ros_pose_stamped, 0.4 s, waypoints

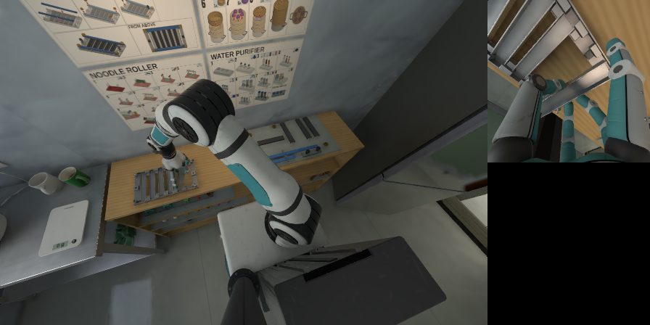R 487 362 877, 0 -1 -100, -9 -100 1, 28, tips 0 -24 146, 90 -29 145, 12 18 146, -13 17 146, -89 -29 146. Base. Camera 7 170 1631, 49 -15 -86, -30 -96 0
pose: {position: {x: 0.4865, y: 0.3617, z: 0.8767}, orientation: {x: 0.999, y: -0.045, z: -0.001, w: 0.006}}
gripper: {position: 0.0285}
thumb: {thumb_x: 0.0000, thumb_y: -0.0235, thumb_z: 0.1463}
index: {index_x: 0.0896, index_y: -0.0289, index_z: 0.1454}
middle: {middle_x: 0.0124, middle_y: 0.0176, middle_z: 0.1459}
ring: {ring_x: -0.0129, ring_y: 0.0174, ring_z: 0.1456}
little: {little_x: -0.0886, little_y: -0.0288, little_z: 0.1455}
base: {forward: 0.0000, left: 0.0000, turn_left: 0.000}

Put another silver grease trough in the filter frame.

pose: {position: {x: 0.4866, y: 0.3965, z: 0.8753}, orientation: {x: 1.000, y: 0.003, z: 0.001, w: 0.002}}
gripper: {position: 0.0140}
thumb: {thumb_x: 0.0000, thumb_y: -0.0128, thumb_z: 0.1409}
index: {index_x: 0.0896, index_y: -0.0288, index_z: 0.1454}
middle: {middle_x: 0.0113, middle_y: 0.0091, middle_z: 0.1429}
ring: {ring_x: -0.0121, ring_y: 0.0097, ring_z: 0.1426}
little: {little_x: -0.0885, little_y: -0.0289, little_z: 0.1456}
